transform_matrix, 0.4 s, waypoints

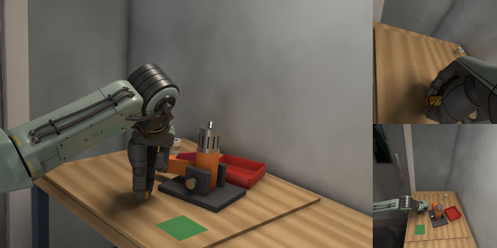R 605 12 39, -1 0 -100, 72 70 0, 17, tips 19 36 148, 31 72 150, 8 72 150, -14 51 67. Camera 24 -684 450, 68 68 -29, 72 -69 8
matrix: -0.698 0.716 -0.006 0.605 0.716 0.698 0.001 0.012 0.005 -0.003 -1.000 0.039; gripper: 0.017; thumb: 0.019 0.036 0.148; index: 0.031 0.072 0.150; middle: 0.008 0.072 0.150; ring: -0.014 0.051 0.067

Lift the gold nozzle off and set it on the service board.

matrix: -0.699 0.715 -0.003 0.605 0.715 0.699 -0.001 0.012 0.001 -0.002 -1.000 0.028; gripper: 0.018; thumb: 0.019 0.035 0.148; index: 0.031 0.073 0.150; middle: 0.008 0.073 0.150; ring: -0.014 0.051 0.068
